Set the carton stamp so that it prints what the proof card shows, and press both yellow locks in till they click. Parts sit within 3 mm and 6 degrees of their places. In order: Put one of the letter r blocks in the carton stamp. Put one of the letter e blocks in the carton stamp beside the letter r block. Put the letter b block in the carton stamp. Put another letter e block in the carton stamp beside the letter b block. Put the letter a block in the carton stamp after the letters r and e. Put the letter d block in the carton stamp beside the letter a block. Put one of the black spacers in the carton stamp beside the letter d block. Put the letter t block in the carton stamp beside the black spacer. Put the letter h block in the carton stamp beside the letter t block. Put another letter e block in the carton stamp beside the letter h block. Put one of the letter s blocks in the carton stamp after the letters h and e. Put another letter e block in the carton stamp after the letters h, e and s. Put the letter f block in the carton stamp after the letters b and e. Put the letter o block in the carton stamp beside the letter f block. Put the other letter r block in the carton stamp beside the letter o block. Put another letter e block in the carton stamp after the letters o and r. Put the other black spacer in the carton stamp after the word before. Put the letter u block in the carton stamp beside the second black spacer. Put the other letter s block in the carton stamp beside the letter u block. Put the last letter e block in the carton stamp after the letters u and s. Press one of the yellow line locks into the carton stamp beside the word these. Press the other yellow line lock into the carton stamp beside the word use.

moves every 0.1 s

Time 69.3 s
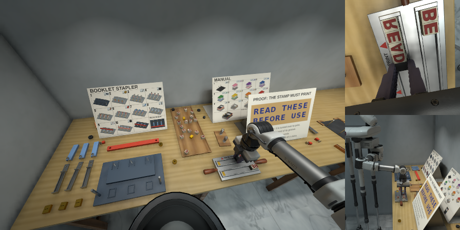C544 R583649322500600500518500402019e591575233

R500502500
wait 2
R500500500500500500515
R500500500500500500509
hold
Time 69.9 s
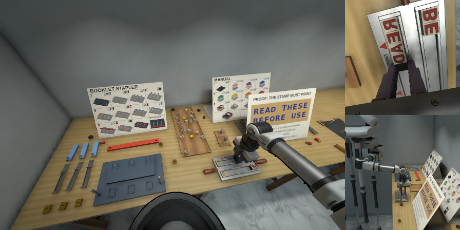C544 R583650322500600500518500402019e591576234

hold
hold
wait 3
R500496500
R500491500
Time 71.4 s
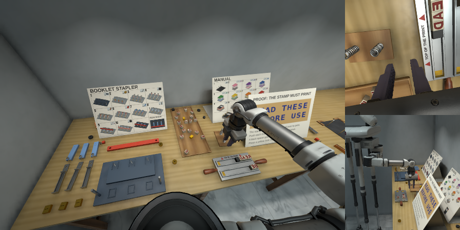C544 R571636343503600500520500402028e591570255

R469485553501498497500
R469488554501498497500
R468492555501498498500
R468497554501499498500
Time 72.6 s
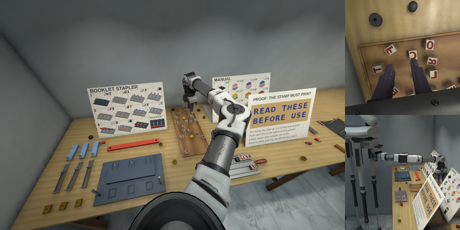C544 R530641410512599502528499404028e549575323

R483514532502499498500
R489510522
R495506513501499499500
R497503507
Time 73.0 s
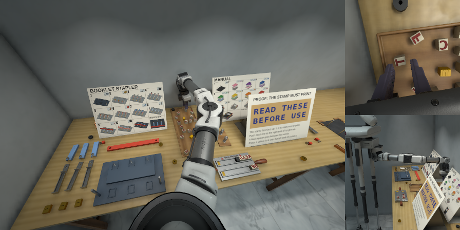C544 R525645421513599503529500404028e534580330

hold
hold
hold
hold
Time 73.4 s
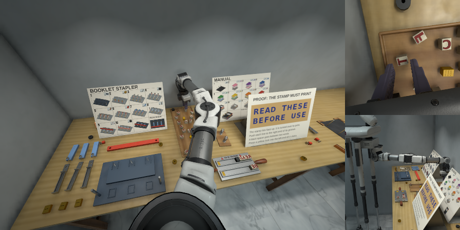C544 R524645421513599504529500404028e533580331

R500507500
R500513500
R500515500
R501512501
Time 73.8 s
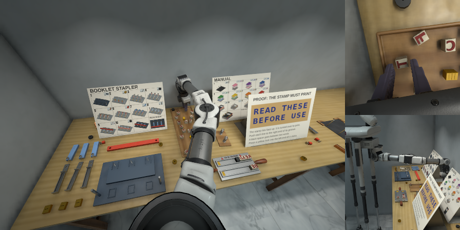C544 R524649421513599504529500404028e533582331

R500508500
R500505500
hold
hold
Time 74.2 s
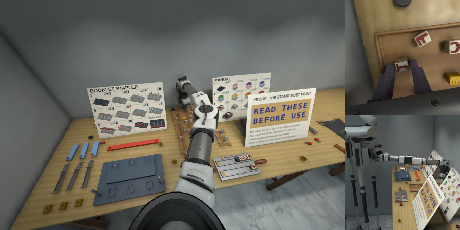C544 R525652422513599504529500404028e532584331

R500500500500500500472
hold
hold
hold
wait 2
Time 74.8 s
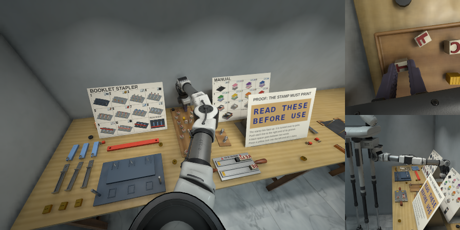C544 R525652422513599504529500404019e532584331

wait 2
R500494500
R500488500
R500483500
R501481498
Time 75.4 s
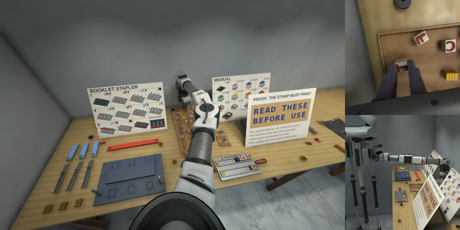C544 R525649422513599504529500404019e533581331

R507482488500501500500
R514485474
R521485461500501501500
R525482453500502501500
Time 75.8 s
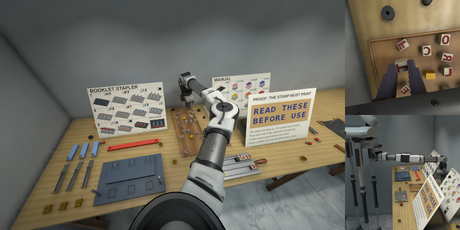C544 R528641414514599504528500404019e548575323

R527480449
R528480447499502500500e547486458
R529482446e543486454
R529485445499502501500e538486453
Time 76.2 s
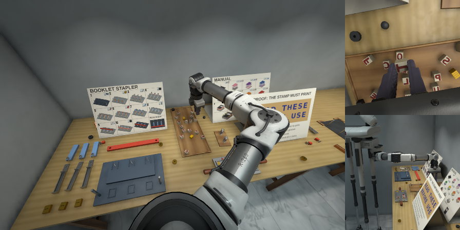C544 R540633393514599505525501403019e569568305

R529488445499502501500e534489451
R530492445499502501500
R530498444499502500500
R530504444499502500500
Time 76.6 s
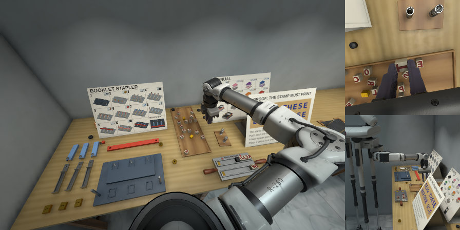C544 R554629366514599504523501403019e583564282

R529509444
R529512445499502501500
R529516446
R528518448499502500500
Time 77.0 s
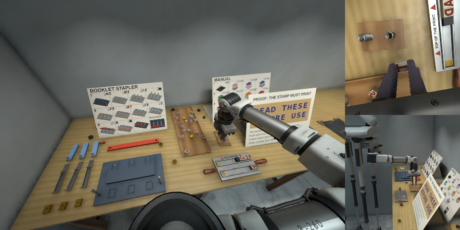C544 R567633343514599503520501402019e590564257

R526518452
R523517457499501500500
R517513467
R511509478500501500500
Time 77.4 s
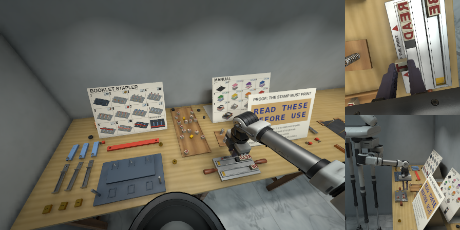C544 R575640326514599502519500402019e591566238

R507505488
R504503494
R502501497
hold
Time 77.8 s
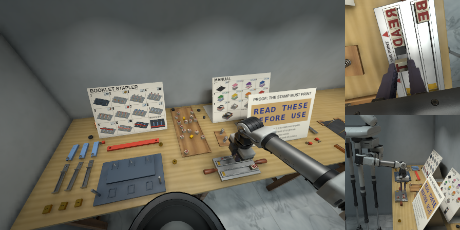C544 R578642321514599503518500402019e590566234

hold
hold
R500506500
R500512500
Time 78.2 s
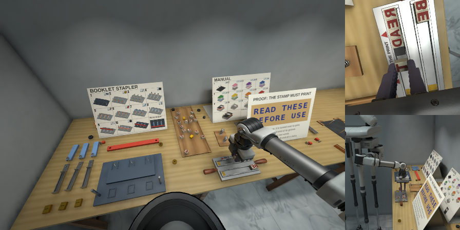C544 R578643321514599502518500402019e590567234

R500514501
R500512500
R501509500
R503505501
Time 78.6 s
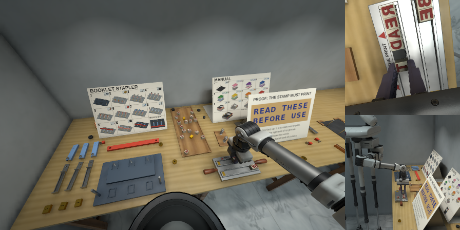C544 R578648321514599502518500402019e591570234

R502504501
R501504500
hold
hold
R500501500500500500514
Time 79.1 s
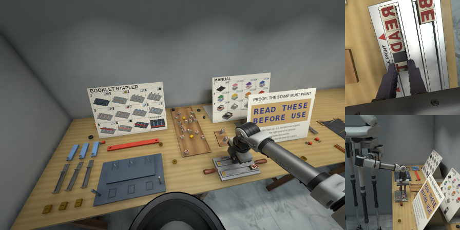C544 R579649321514599503518500402019e591570235

R500501500500500500509
hold
hold
hold
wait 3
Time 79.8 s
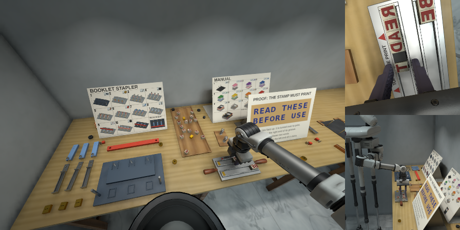C544 R579649321514599503518500402033e591570235

hold
hold
hold
hold
R500496500e500502499
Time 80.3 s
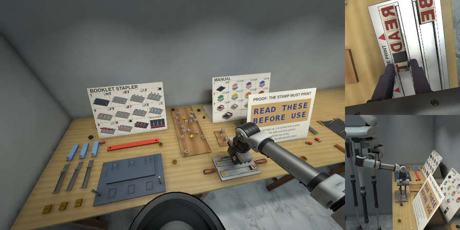C544 R579649321514599503518500402028e591570235

R500491500
R500488500
R498486501500499500500
R487489508500491501500
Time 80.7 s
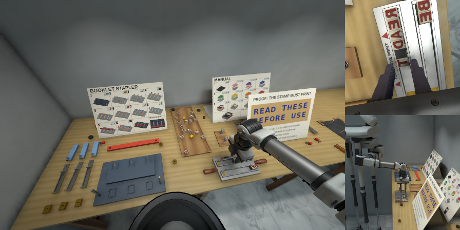C544 R578644322514599503520500402028e591569234

R474494516499481502500
R461498524499471502500
R453499529499465503500
R449499531498462503500
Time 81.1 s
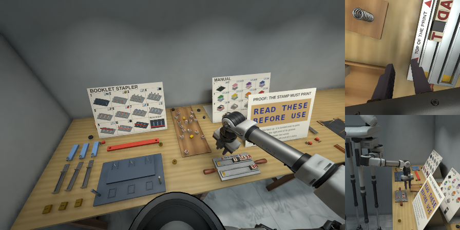C544 R561643333508599506560500420028e592569245

R448500531497461502500
R447500531498461502500
R447500531498461502500
R448501531497461502500
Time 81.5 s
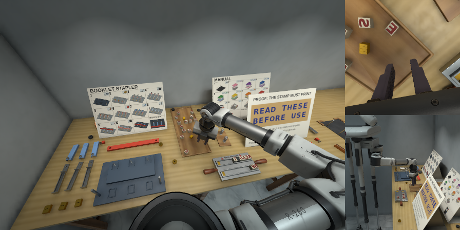C544 R538643346502600505594499467028e589570267

R449502531497461501500
R452504529497464501500e480511552
R458505525498468500500
R469505518498476500500
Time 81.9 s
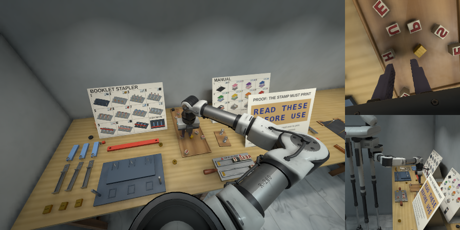C544 R519645357500600501599500517028e581574289

R479505512499484500500
R488503507500491500500
R494502504500495500500
hold
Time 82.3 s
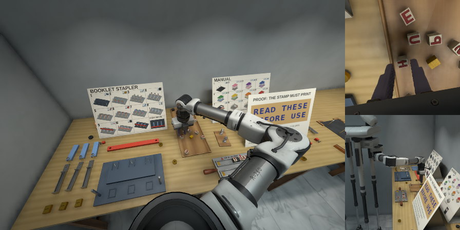C544 R514646360500600500596500530028e577575296

hold
hold
R500506500
R500512500
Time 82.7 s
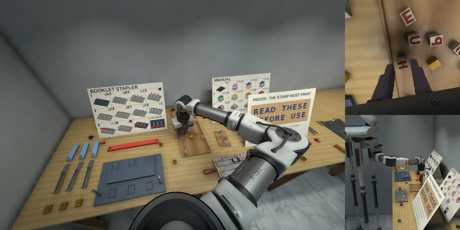C544 R514648360500600500596500529028e577576297

R500514500
R500512500
R500508500
R500505500
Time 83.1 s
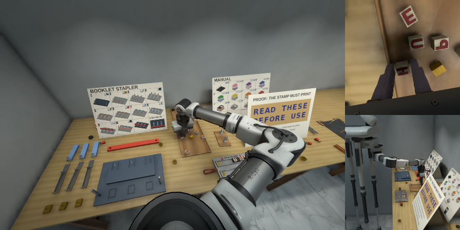C544 R514652360500600500596500529028e576578297

hold
hold
R500499500500500500472
hold
R500500500
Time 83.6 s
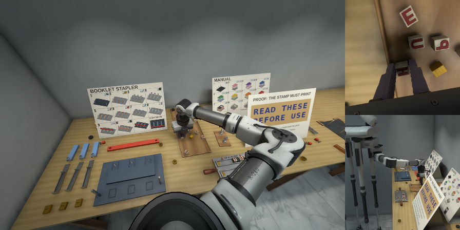C544 R514653360500600500596500529019e576578297

hold
hold
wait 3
R500495500
R500489500
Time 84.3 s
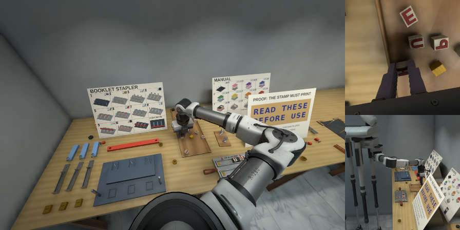C544 R514651360500600500596500529019e576578297

R500483500
R502481499500498500500
R512484492500492500500
R524489484500484500500
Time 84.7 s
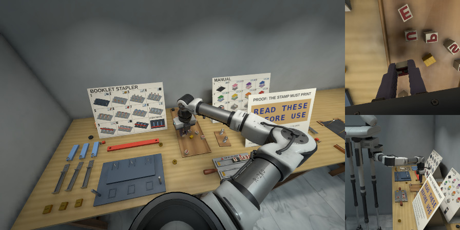C544 R518644358500600500593500537019e578574294

R535492477500476501500
R542493472499470500500
R547495469499467500500
R548497468500466500500e518501446
